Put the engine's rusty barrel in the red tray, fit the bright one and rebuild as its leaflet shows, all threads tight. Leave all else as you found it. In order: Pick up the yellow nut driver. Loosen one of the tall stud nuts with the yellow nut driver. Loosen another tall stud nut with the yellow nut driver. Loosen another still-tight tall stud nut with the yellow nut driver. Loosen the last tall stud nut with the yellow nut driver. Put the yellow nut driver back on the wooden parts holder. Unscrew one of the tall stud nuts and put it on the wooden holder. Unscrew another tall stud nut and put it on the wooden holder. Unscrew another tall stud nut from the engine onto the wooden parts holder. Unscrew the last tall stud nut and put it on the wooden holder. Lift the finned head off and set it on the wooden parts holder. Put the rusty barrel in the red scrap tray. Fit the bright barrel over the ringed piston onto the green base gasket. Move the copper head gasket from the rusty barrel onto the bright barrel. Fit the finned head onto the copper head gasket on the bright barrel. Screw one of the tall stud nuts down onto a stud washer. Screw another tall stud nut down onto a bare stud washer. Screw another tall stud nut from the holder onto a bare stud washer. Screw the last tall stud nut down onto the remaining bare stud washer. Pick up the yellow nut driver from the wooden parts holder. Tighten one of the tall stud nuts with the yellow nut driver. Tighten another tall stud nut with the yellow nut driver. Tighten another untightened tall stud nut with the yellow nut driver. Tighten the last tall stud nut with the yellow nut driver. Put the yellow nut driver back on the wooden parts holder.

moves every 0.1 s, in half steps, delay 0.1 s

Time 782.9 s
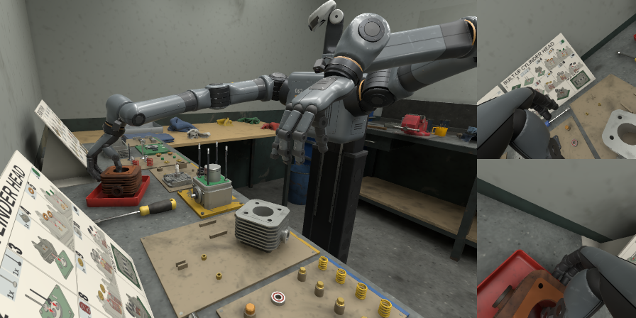C517 R392579451525597503404525485044t517517623i526577624m506577624r485577621e476516508 L527529367500600501584500555096t517511622i529396624m506400625r483400623e636473402

Lr499493498
hold
L496508502502496498500t500495502i500503500m500508500r500505500
L489522507504490496500t500489502i499508500m500511500r501512500e483502491
L475542514505484494500t500489502i499509500m500511500r501512500
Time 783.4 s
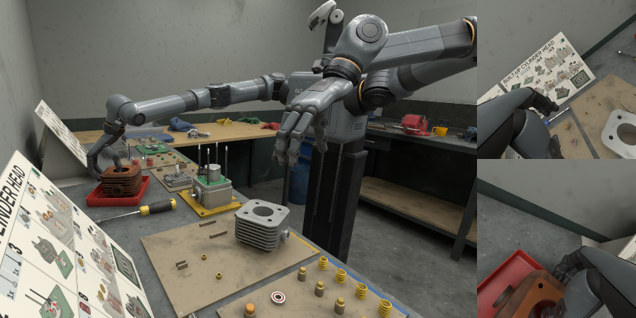C517 R392578451525597502404525485044t517517623i526577624m506577624r485577621e476516508 L526532367502600502582498558091t517509623i528403626m506401625r483401621e634473401

L464562523509476491500t500489501m500511500r501511500
L456576528513468489500i499507499m500512500r501512500
L452584530515466487500i499508500m500512500r501512500
L452584530513466487500t499496498i499509499m500512499r501511500
L456580528511468489500t500493499i499510500m500505500r500505500e403500494
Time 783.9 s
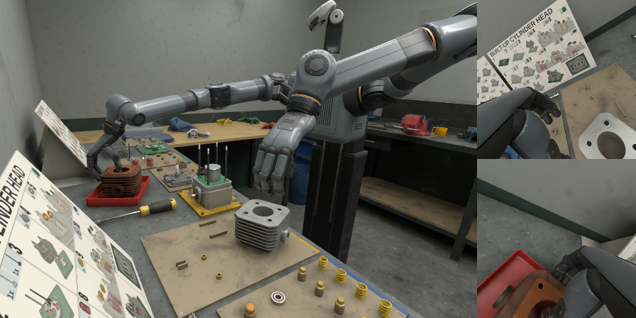C517 R392579451525597503404525485044t517517623i526577624m506577624r485577621e476516508 L515552375510598515561482577063t517497624i527416625m506419625r484419621e612471397

L464564523509474491500t500491500i500504500m500504500r500504500
L475544516507482493500m500500501
L487526509504490496500t500497500i500503500m500503500
L496508504502496500500i500502500m500501500
Lt500496500
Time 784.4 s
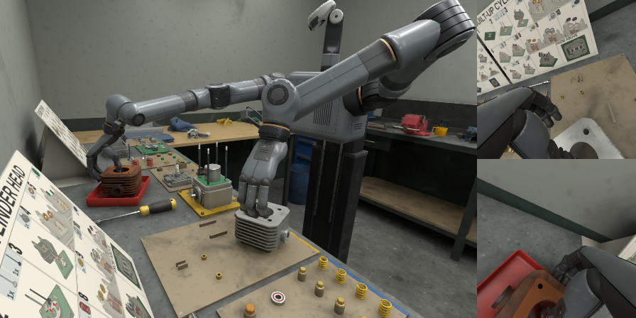C517 R392579451525597503404525485044t517517623i526577624m506577624r485577621e476516508 L509563379513596523548474584049t517488624i526423625m506423625r485423621e598472396

Lt500498500i500501500m500501500
Lt500494499i500503499m500502499
Re507490493 L498510500t500499500i500501500m500501500e492492499
L498526500498502500500t499498500i500499500m500499500
L498538502
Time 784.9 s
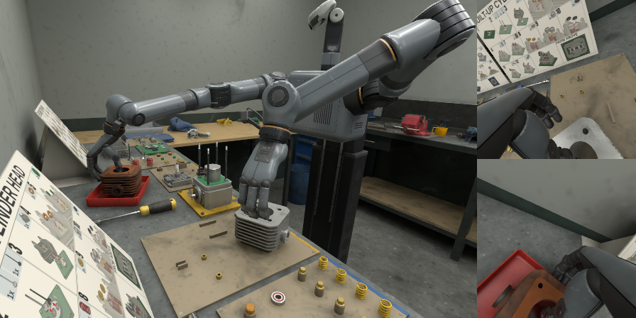C517 R392578451525597502404525485044t517517623i526577624m506577624r485577621e477515507 L509565379513597522548474584044t517484624i526424625m506424625r485423621e597472396

L500546502500502500500t500499500
L498544500
L500542500
L500536500
L500532500
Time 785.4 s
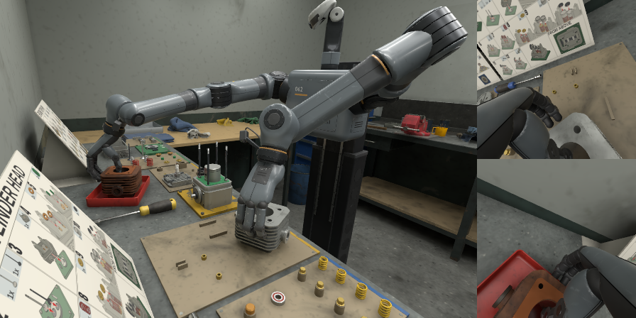C517 R392579451525597503404525485044t517517623i526577624m506577624r485577621e478515506 L509577379513597522549474583044t517483624i526423625m506423625r485423621e594477394

L500524500
hold
hold
hold
Lt500497500i500503500m500503500r500503500
Lt500492500i499509500m500509500r501509500
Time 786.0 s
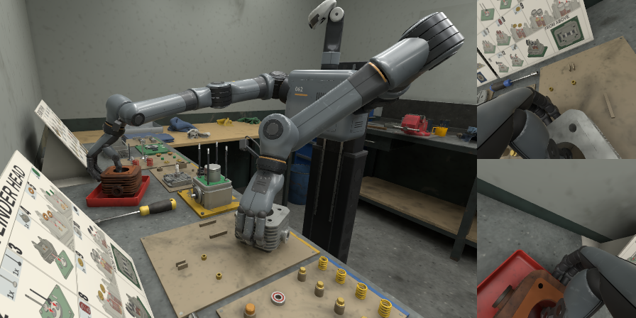C517 R392579451525597503404525485044t517517623i526577624m506577624r485577621e478515506 L509580379513597522549474583043t517483624i526424625m506423625r485424621e593479394

Lt500488500i499512500m500512500r501512500
Lt500489500i499513500m500512500r501512500
Lt500502500i499506500m500505500r500506500
Lt501491498i500506498m500502499r500502499
Lt503471490i499514494m500506496r500505498
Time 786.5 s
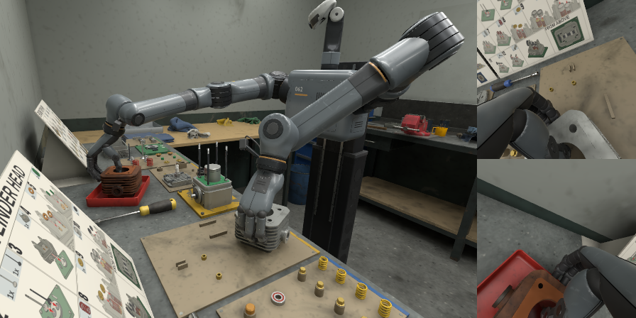C517 R392579451525597503404525485044t517517623i526577624m506577624r485577621e478515506 L508580379513597522549474583027t517478624i525435625m506434625r486436621e593479394

Lt505455480i498523490m500511494r500506498
Lt506453477i498526489m500513494
Li498527489m500514495
Lr501507498
hold
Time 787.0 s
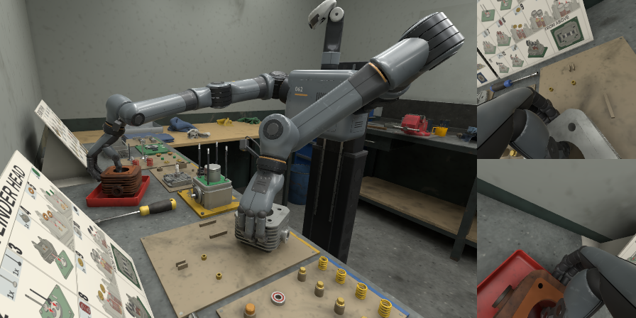C517 R392579451525597503404525485044t517517623i526577624m506577624r485577621e478515506 L508580379513597522549475583023t517474623i525434625m506434624r486435621e593479394

hold
Re507490491 L500490500e500490500
L500482500e500488500
L500474500e506484501
L500470502
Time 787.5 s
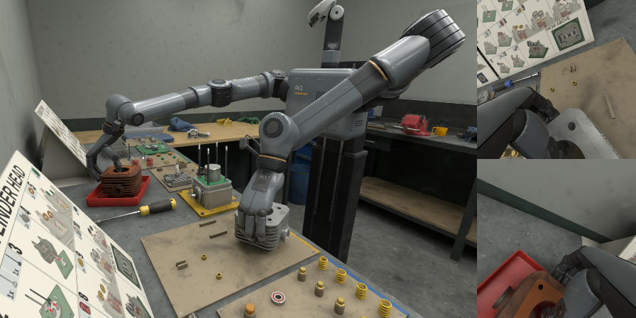C517 R392579450525597503404525485044t517517623i526577624m506577624r485577621e478513505 L509578379513597522549475583023t518474623i525434625m506434625r486435621e593477394

L498460504
L498458504
L500448502
L502434500
L498420504502502498500e517468511
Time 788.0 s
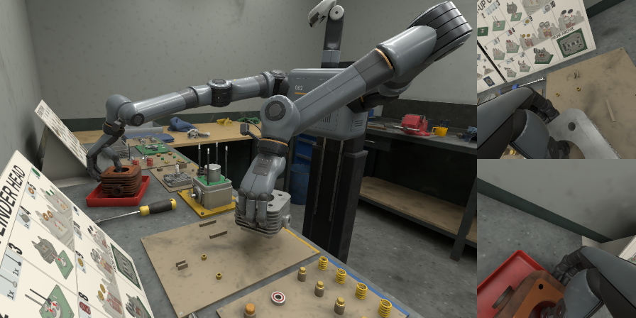C517 R392579451525597503404525485044t517517623i526577624m506577624r485577621e478513505 L508567379513597521549475584023t518474623i525434625m506434625r486435621e597473395

Re502508500 L497412508502504498500e515466513
L488408519502508498500e509468513
L478410528502512498500t504456478i498528488m500515494r501508497e503472514
L467414541502518498500e493474515
Re500508502 L462418549504522498500e483476515
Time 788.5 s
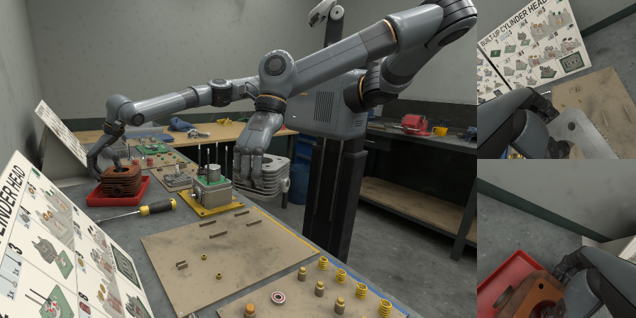C517 R392579451525597503404525485044t517517623i526577624m506577624r485577621e478513505 L504545385515597520557475579023t517474623i525434625m506434625r486434621e599465399

L456422556502526500500e477476516
L453430562502526500500e471478516
L452444568502526500500e463484517
Re500508502 L450458570502524500500e459488517
Re500508502 L450474570502522500500e455492518
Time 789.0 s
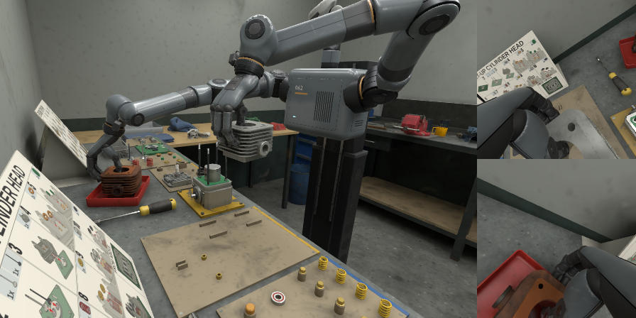C517 R392579451525597502404525485044t517517623i526577624m506577624r485577621e478513505 L491530401519597516574475563023t517474623i525434625m506434625r486434621e591460404

Re500508502 L452486568502522500500e455496518
Re502508504 L462492555500516500500
L477492536500510500500
L492492519
hold
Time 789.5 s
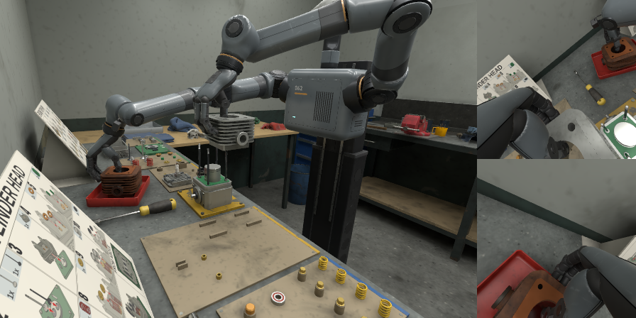C517 R392579451525597502404525485044t517517623i526577624m506577624r485577621e478514505 L482529414520597513582476553023t517474623i525434625m506434625r486434621e583459407

hold
L502494498502500498500
hold
hold
L502492502502500498500
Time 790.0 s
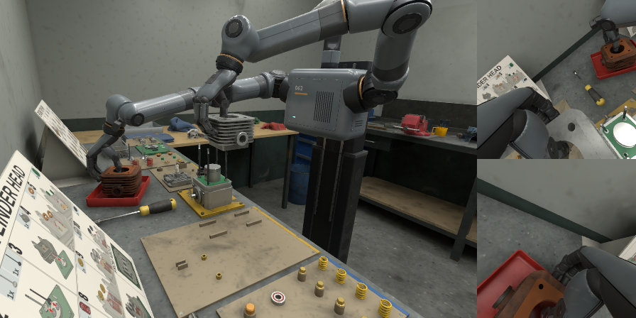C517 R392579451525597503404525485044t517517623i526577624m506577624r485577621e478514505 L482529413520597513582476553023t517474623i525434625m506434625r486434621e583460407

L502492502
L497492510
L488494523
L479496538
L472496549
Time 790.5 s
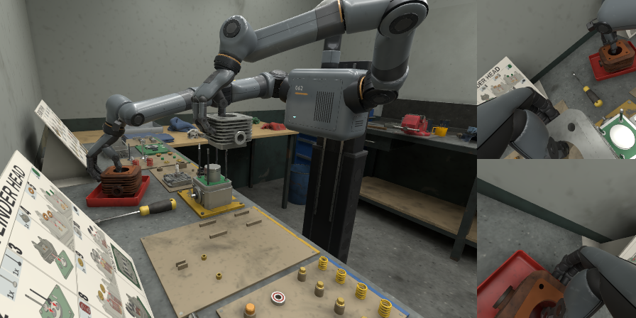C517 R392579451525597503404525485044t517517623i526577624m506577624r485577621e478514505 L480529418520597513581476553023t516474623i525434625m506434625r486434621e580460408

L468494551e464494525
L468494551502500498500e460494527
L472496549e462500523
L476498544e468502521
L483502532e475502516
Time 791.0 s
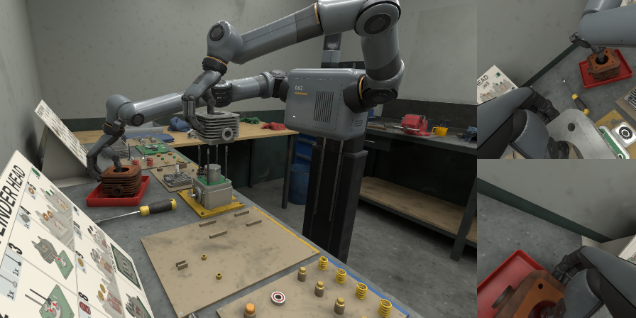C517 R392579451525597503404525485044t517517623i526577624m506577624r485577621e478514505 L471530431521597513581475552023t516474623i525434625m506434625r486434621e570460415

L491508517t506456478m500515493e487504507
L499508506e492504501
Le496502498
hold
hold
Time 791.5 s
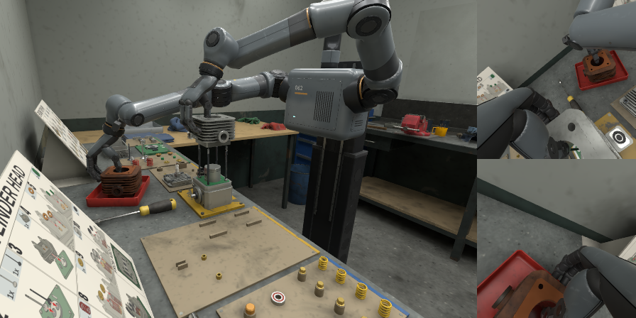C517 R392579451525597503404525485044t517517623i526577624m506577624r485577621e478513505 L470532433521597513582475552023t517474623i525434625m506434624r486434621e568460416

hold
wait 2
L504492500
L504492502
hold
hold
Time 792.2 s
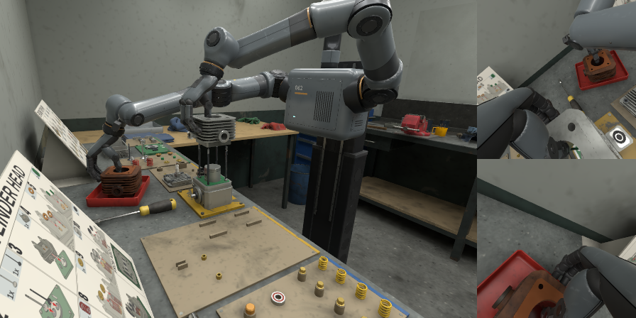C517 R392579451525597503404525485044t517517623i526577624m506577624r485577621e478513505 L470532433520597514581475553023t517474623i525434625m506434624r486434621e568460416

hold
Re513506487 L502496500
L502500500
L502502500
L502502502
L502504504
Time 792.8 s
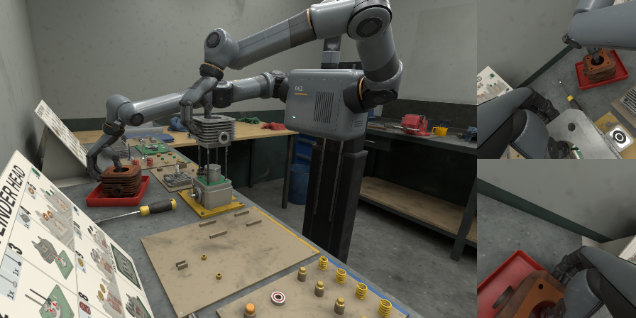C517 R392579451525597503404525485044t517517623i526577624m506577624r485577621e479514504 L470533433520597514582475552023t517474623i525434625m506434624r486434621e568461416

L502504502
L502504500
L502504500
L502502502
hold
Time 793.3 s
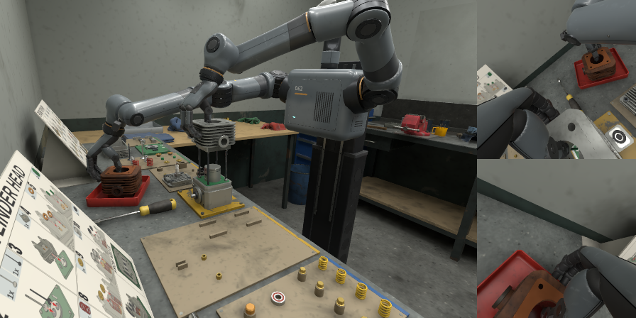C517 R392579451525597503404525485044t517517623i526577624m506577624r485577621e479514504 L470536433521597513581475552023t517474623i525434625m506434624r486434621e567462415

hold
hold
L502504500
L502516500
L502524500t506457479
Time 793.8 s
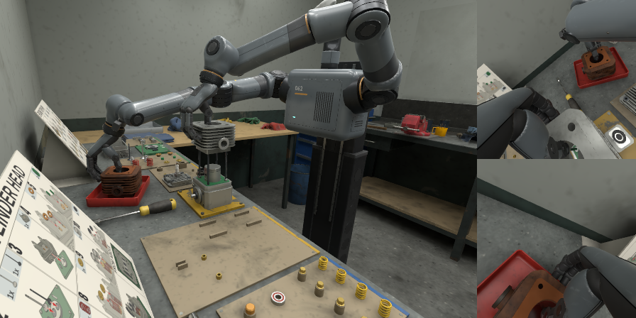C517 R392579451525597503404525485044t517517623i526577624m506577624r485577621e479514504 L470538433521597513582475552023t517474623i525434625m506434624r486434621e567462415

L502522502e492504501
Re505502494 L502522502e492502501
Re509502491 L502520502
L502520502
L502520500
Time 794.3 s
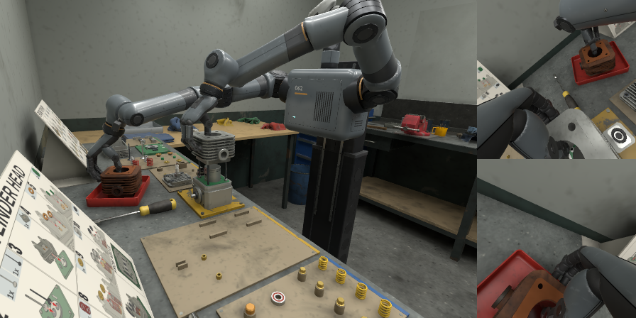C517 R392579451525597502404525485044t517517623i526577624m506577624r485577621e479514503 L470547433521597513582475552023t517474623i525434625m506434624r486435621e565465415

L502510500
L502498502
hold
hold
hold
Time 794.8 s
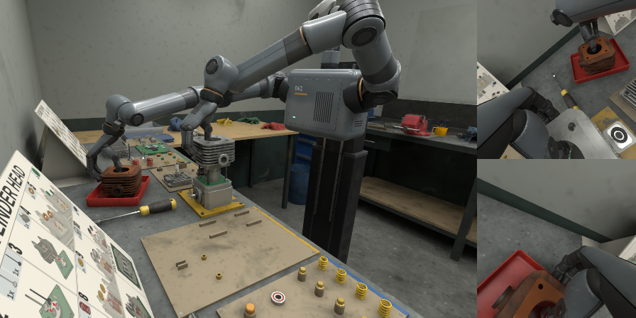C517 R392579451525597503404525485044t517517623i526577624m506577624r485577621e479513504 L470549433521597513582475552023t517474623i525434625m506434624r486435621e565466415

L502498500
L502502500
L502506502
L502506502
L502504502
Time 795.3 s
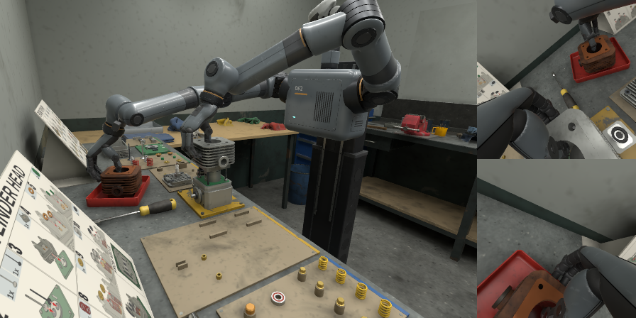C517 R392579451525597503404525485044t517517623i526577624m506577624r485577621e479513504 L470551433521597513582475552023t517474623i525434625m506434624r486435621e564467415

L502504502
L502506502
L502506502
L502504502
L502504502
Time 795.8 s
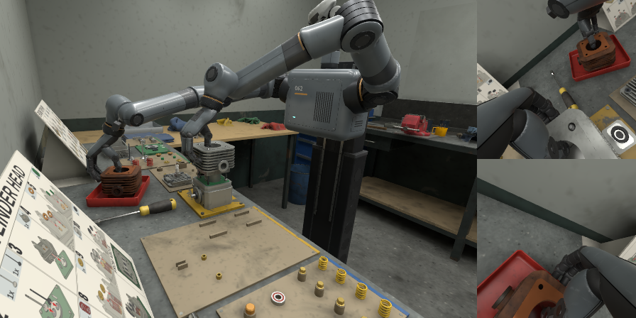C517 R392579451525597503404525485044t517517623i526577624m506577624r485577621e479513504 L470554433521597513582475552023t517474623i525434625m506434624r486435621e563468414

L502504502
L502504502
L502506502
L502506502
L502504502
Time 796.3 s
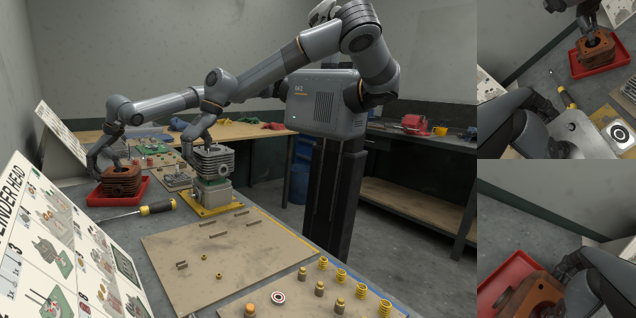C517 R392579451525597503404525485044t517517623i526577624m506577624r485577621e479513504 L470557433521597513582475552023t517474623i525434625m506434624r486435621e563469414

L502502502e494496504
Re505504494 L502504502e494498504
Re509504491 L502504502
L504506502
L504504500
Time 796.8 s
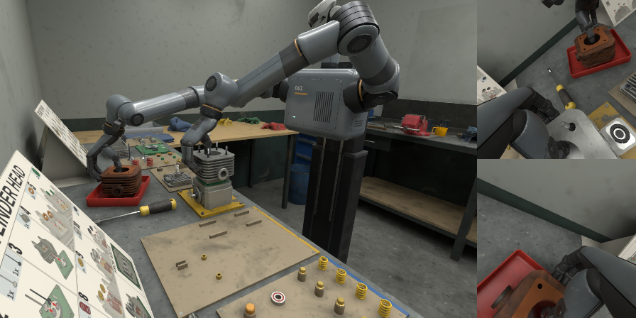C517 R392579451525597502404525485044t517517623i526577624m506577624r485577621e479514503 L470560433520597513582476552023t517474623i525434625m506434624r486435621e562470415

L504506502
L502506504
L502508504
L502512502
L500494500502500498500
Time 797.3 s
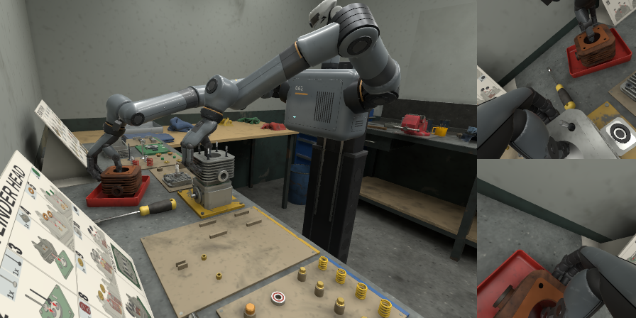C517 R392578451525597502404525485044t517517623i526577624m506577624r485577621e479513504 L470561433520597513582476552023t517474623i525435625m506434624r486435621e561471415

hold
L500496502
hold
hold
hold
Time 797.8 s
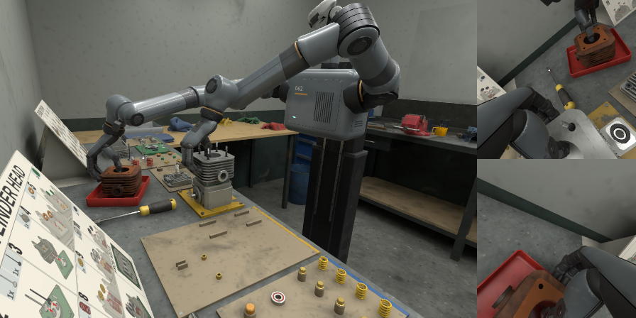C517 R392579451525597503404525485044t517517623i526577624m506577624r485577621e479513504 L470561433520597513582476552023t517474623i525434625m506434624r486435621e561471414

L502500502500500498500t504461484i498525490m500513495r500508497
Lt501481495i499512497m500506498r500503499
L504500502t500501500i500499500m500499500r500499500
hold
Lt500505500i500495500m500497500r500496501
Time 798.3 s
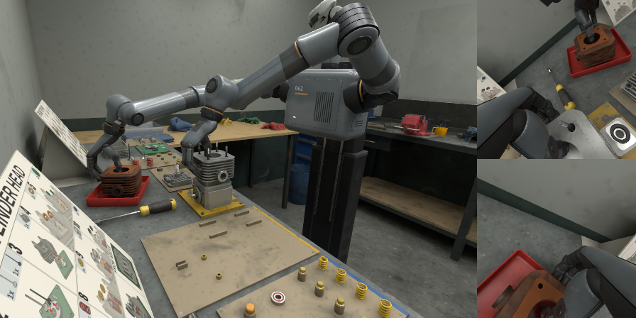C517 R392579451525597502404525485044t517517623i526577624m506577624r485577621e479513504 L470560433519597513582477552027t517476624i525433625m506433624r486434621e561471414

Lt500504500i500495500m500495500r500495500
Lt500508500i501491500m500490500r499490500
Lt500507500m500493500
hold
Lt500501500
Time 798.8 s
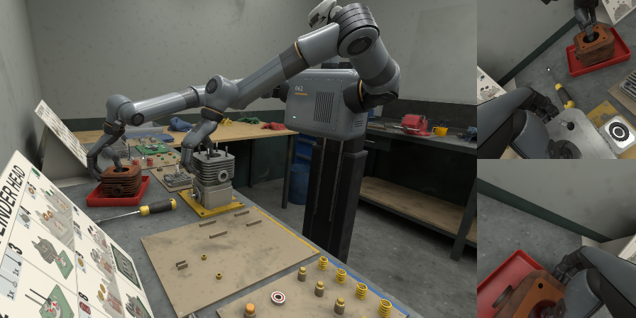C517 R392579451525597502404525485044t517517623i526577624m506577624r485577621e479513504 L471561433521597513582475552043t517483623i526424625m506424624r485424621e561471414

hold
L500500500
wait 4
L500500500
L498500498
hold
L500500500
hold
hold
R500490500e482486526 L500486500
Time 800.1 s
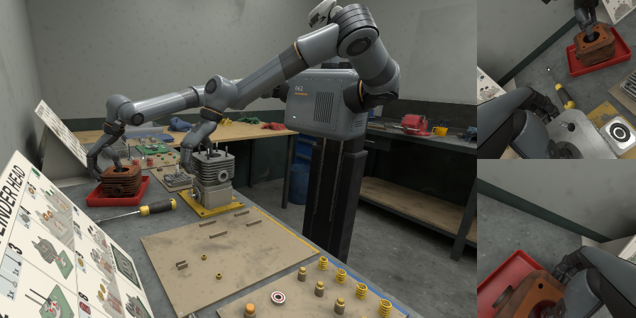C517 R392579451525597502404525485044t517517623i526577624m506577624r485577621e479513504 L470561433521597513582475552044t517484623i526423625m506424624r485423621e561471414

R500478500 L500468500
R502460502 L500446502
R502444502 L502426502e518468504
R502434502 L504416496e522464504
R502436500 L507416491e526468500
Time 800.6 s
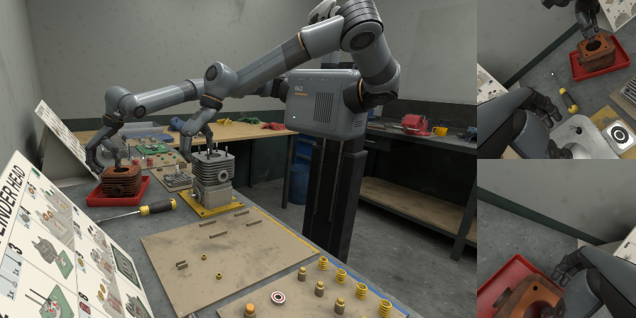C517 R392569451525597503404525485044t517517623i526577624m506577624r485577621e473505513 L470548433521597513582476552044t517484623i526423625m506424624r485423621e565465415

R502448500 L521438464498498502500e539476487
R500464500 L537468433497500506500e558484469
R500482500 L547486412495500508500e569490460
R502492498 L552490407495500508500e571494462
R502498498 L553490409495500508500
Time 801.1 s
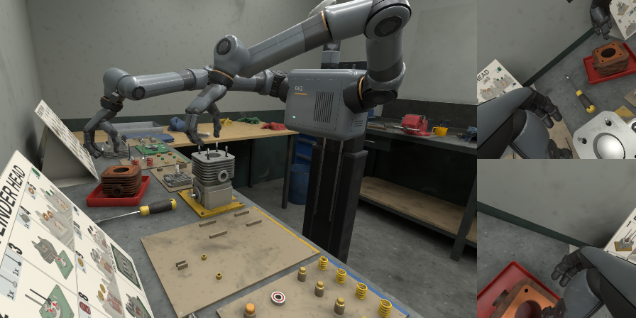C517 R392559451525597502404525485044t517517623i526577624m506577624r485577621e473500514 L478537418515598510582482553044t517484623i526423625m506424624r485423621e581461407

L551490411495500508500
L551492411493500507500
L551492409493500507500e566508478
L551490409495500508500e567508484
L551490409495500508500e565512485
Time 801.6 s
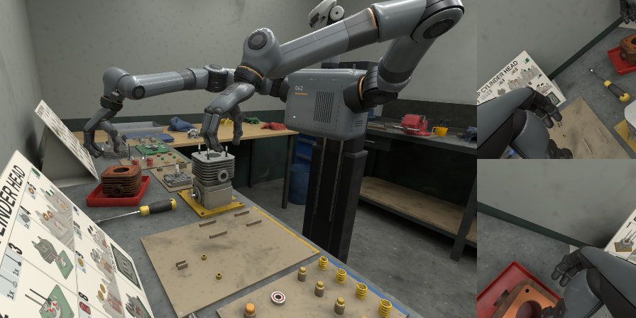C517 R392558451525597502404525485044t517517623i526577624m506577624r485577621e473501514 L492534393507600505584491554044t517484623i526423625m506424624r485423621e600463400

L549492414495500506500e559516487
L545492418495498506500e553514492
L537494435497498506500
L524496456496500504500
L512498479
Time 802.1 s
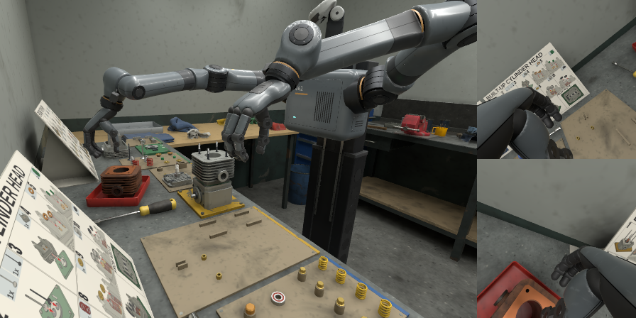C517 R392558451525597502404525485044t517517623i526577624m506577624r485577621e473500514 L503532372501600501584499555044t517484623i526423625m506424624r485423621e613467397

L503498494
hold
hold
hold
Rt500498501i500502501m500498499 L502500500
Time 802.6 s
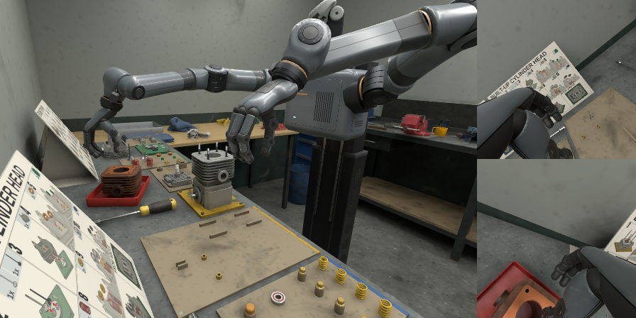C517 R392558451525597502404525485044t517517623i526577624m506577624r485577621e473500514 L504532370500600500584500554044t517484623i526423625m506424624r485423621e613467397

Rt500491501i501510502m500486492r501492498
Rt500481501i502520501m500475478r502477485
Rt500475498i502522498m500472461r502464462
Rt500480497i502517497m500482461r502473456
Rm500492478r500488467
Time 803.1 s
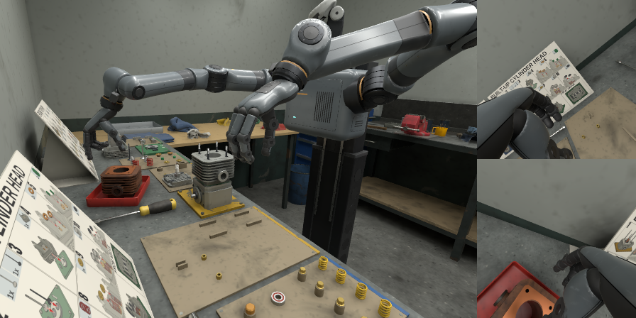C517 R392558451525597502404525485065t517492623i529602624m506545585r487541585e473500514 L504532370500600500584500554044t517484623i526423625m506424624r485423621e613467397

hold
Rm500500496r500499494
Rr500501495
hold
Rr500501498
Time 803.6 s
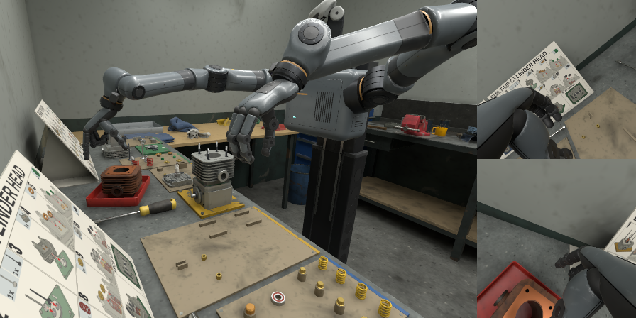C517 R392558451525597502404525485071t517488622i529606623m506544575r487540567e473500514 L504532370500600500584500554044t517484623i526423625m506424624r485423621e613467397

Rt500507502i499495502
R510504503500504504500t500513502i499488502
R525510506501510510500t500516499i498484500
R539518513501516516500t500512495
R551524516500518520500t500510490i499491492
R559526515500520520500t500511486i499490486
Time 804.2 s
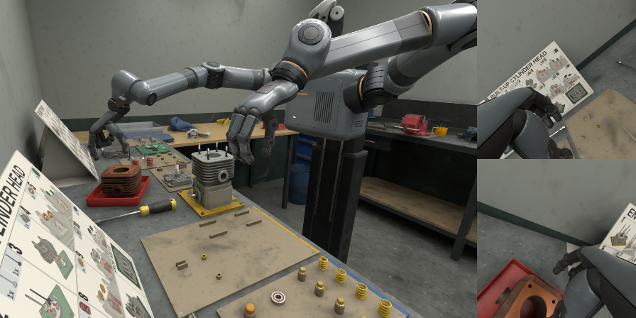C517 R398561452516599502401516494044t517506620i527588624m506544575r487541567e468495529 L504532370500600500584500554044t517484623i526423625m506424624r485423621e613467397

R559526513500520520500t500511489i499490486
R547522508499518516500t500511494i499490492
R535516505501512512500t500510498i499490497
R518508504500506506500t500510499i499489499
R506504501t501504498i500496498
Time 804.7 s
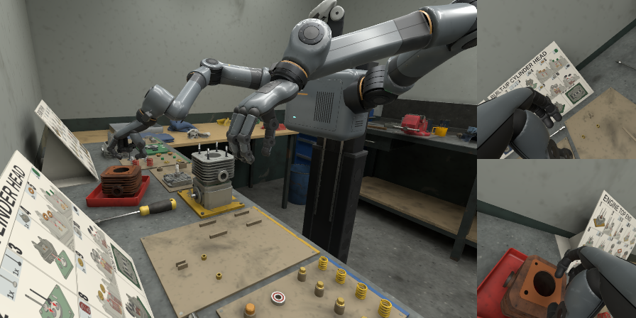C517 R410566454500600500400500508018t517523608i526571609m506544575r487541567e467494536 L504532370500600500584500554044t517484623i526423625m506424624r485423621e613467397

Rt500495500i500499500
R500500500t500498500i500498500
Rt500500501i500497501
Rt500503500
Rt500505500
